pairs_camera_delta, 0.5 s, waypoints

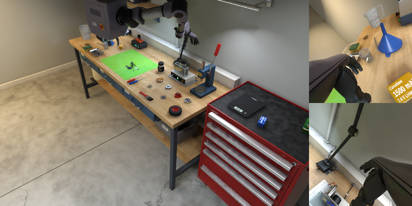R 279 -467 1958, 3 79 61, 69 -46 56, 96, tips 15 -12 123, 26 105 124, 5 106 125, -16 106 122, -40 102 103. L -426 -620 2561, 3 79 61, 99 6 -12, 64, tips 15 -7 124, 24 -86 125, 5 -86 125, -14 -87 121, -36 -86 110. Base. Camera 1152, -3 -79 -61

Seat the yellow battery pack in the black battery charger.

L: position x=+24 y=-17 z=+25 rotation rx=+0.4 ry=+0.4 rz=+0.3 grip=-19 thumb thumb_x=+1 thumb_y=-20 thumb_z=-2 index index_x=-1 index_y=+10 index_z=-1 middle middle_x=+0 middle_y=+6 middle_z=-1 ring ring_x=+0 ring_y=+5 ring_z=+0 little little_x=+1 little_y=+5 little_z=+0
